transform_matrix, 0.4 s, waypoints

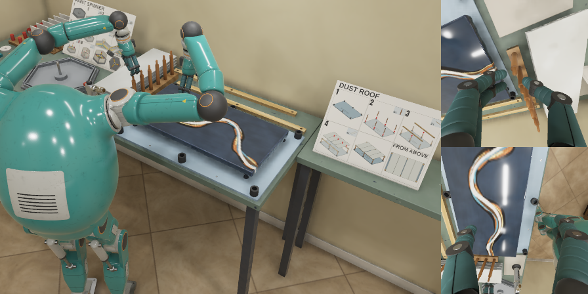R 216 -442 1136, 0 0 -100, -93 37 0, 126, tips 0 -75 146, 12 74 147, -12 74 147. L 494 -153 1048, 9 -10 -99, 79 61 1, 26, tips 0 22 145, 12 -21 147, -12 -21 147. Base. Camera -1087 -575 2000, 76 1 -65, 4 -100 3
right matrix: -0.371 -0.929 -0.002 0.216 -0.929 0.371 0.002 -0.442 -0.001 0.002 -1.000 1.136; gripper: 0.126; thumb: 0.000 -0.075 0.146; index: 0.012 0.074 0.147; middle: -0.012 0.074 0.147
left matrix: -0.608 0.789 0.091 0.494 0.782 0.615 -0.100 -0.153 -0.135 0.011 -0.991 1.048; gripper: 0.026; thumb: 0.000 0.022 0.145; index: 0.012 -0.021 0.147; middle: -0.012 -0.021 0.147
base: 0.000 0.000 0.000

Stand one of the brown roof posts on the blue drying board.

right index: 0.012 0.074 0.146; middle: -0.012 0.073 0.146
left matrix: -0.610 0.789 0.076 0.499 0.783 0.614 -0.099 -0.153 -0.125 0.000 -0.992 0.978; thumb: 0.000 0.022 0.146
